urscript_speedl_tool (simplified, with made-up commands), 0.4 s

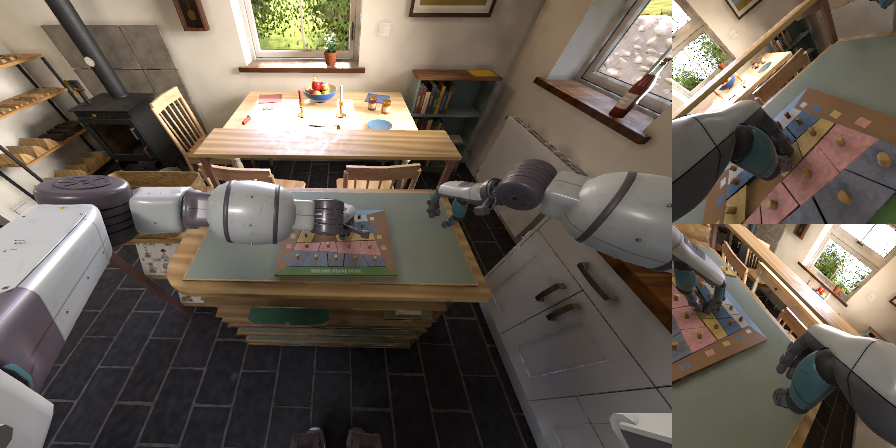R 331 517 483, -1 100 5, -42 -5 90, 26, tips 21 35 153, 33 81 154, 9 82 155. L 28 613 495, -1 100 7, -26 7 -96, 0, tips 22 -48 153, 34 -68 154, 9 -69 154. Base. Head 0 49. Camera 663, 0 75 66, 100 0 0

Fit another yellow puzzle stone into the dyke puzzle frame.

right: speedl(in_tool([0.000, 0.000, 0.000, 0.00, 0.00, 0.00]), a=5)
right: rq_move(199)
right: set_thumb([0.000, 0.000, 0.000])
right: set_index([0.000, 0.000, 0.000])
right: set_middle([0.000, 0.000, 0.000])
left: speedl(in_tool([0.000, -0.001, -0.004, 0.00, 0.00, 0.00]), a=5)
left: rq_move(194)
left: set_thumb([0.000, 0.043, 0.004])
left: set_index([0.002, -0.027, 0.001])
left: set_middle([0.000, -0.029, 0.002])
set_base([0.000, 0.000, 0.000])
set_head([0.00, 0.00])
